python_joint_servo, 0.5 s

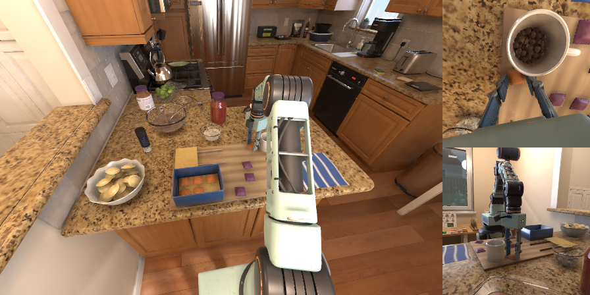R joints 15 53 1 68 -1 60 54, 638 -150 948, 0 1 -100, -93 -38 0, 43. Torso joints 411. Base. Camera 1 122 1552, 72 -12 -68, -16 -99 0
arm.servo_j([0.259, 0.923, 0.025, 1.180, -0.017, 1.041, 0.951])
arm.gripper.move(0.043)
torso.move(0.411)
base.move(0.000, 0.000, 0.000)

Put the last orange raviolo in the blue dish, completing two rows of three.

arm.servo_j([0.258, 0.878, 0.025, 1.160, -0.012, 1.103, 0.948])
arm.gripper.move(0.040)
